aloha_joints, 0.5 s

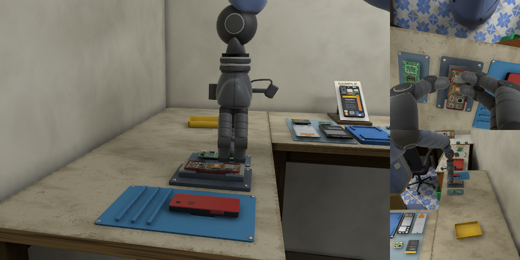R joints 126 28 -119 121 -65 21 82, 641 -89 43, 1 0 -100, -12 99 0, 21, tips 0 -22 159, 15 21 160, -15 21 160. Torso joints 463. Camera 572 553 251, 22 -95 -23, -97 -22 1
[2.191, 0.491, -2.072, 2.107, -1.141, 0.360, 1.436, 0.14, 0.000, -0.022, 0.159, 0.015, 0.021, 0.160, -0.015, 0.021, 0.160, 0.463]

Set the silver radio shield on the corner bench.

[2.177, 0.474, -2.061, 2.111, -1.137, 0.350, 1.470, 0.14, 0.000, -0.022, 0.159, 0.015, 0.021, 0.160, -0.015, 0.021, 0.160, 0.462]
